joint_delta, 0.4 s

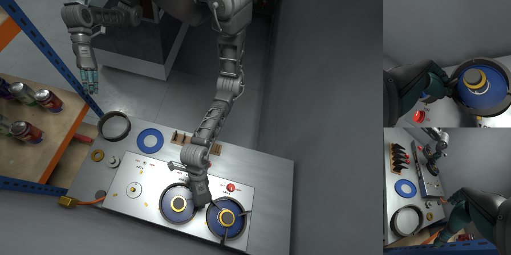R joints 0 10 -22 130 27 -77 -47, 435 -46 293, 41 2 -91, 30 94 15, 96, tips 15 -12 123, 21 106 124, 4 106 125, -13 107 122. L joints -7 14 23 103 -12 -72 45, 425 550 140, 2 4 -100, -46 -88 -4, 0, tips 15 -40 124, 24 -53 125, 6 -54 125, -10 -43 56. Torso joints 532. Base. Camera 500 552 917, -31 -27 -91, -72 70 4

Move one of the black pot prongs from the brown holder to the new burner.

L500500500500501500500505t500505500i500496500m500495501r500500500 B500500500
